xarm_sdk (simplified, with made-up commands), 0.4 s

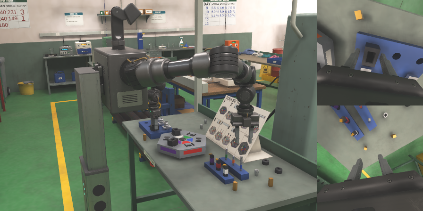R 470 -450 233, 0 0 -100, 92 -38 0, 44. L 337 316 72, 0 0 -100, 1 100 0, 56. Base. Camera -315 -1487 751, 34 90 -27, 93 -36 -2
right.set_servo_cartesian([469.8, -450.5, 232.7, 179.9, -0.1, 67.6])
right.set_gripper_position(340)
left.set_servo_cartesian([336.7, 316.1, 71.7, -179.9, 0.2, 179.2])
left.set_gripper_position(436)
base.move(0.0, 0.0, 0.0)

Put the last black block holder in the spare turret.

right.set_servo_cartesian([469.7, -450.6, 232.7, 179.9, -0.1, 67.6])
left.set_servo_cartesian([336.7, 316.1, 71.5, -179.9, 0.2, 179.2])
left.set_gripper_position(197)
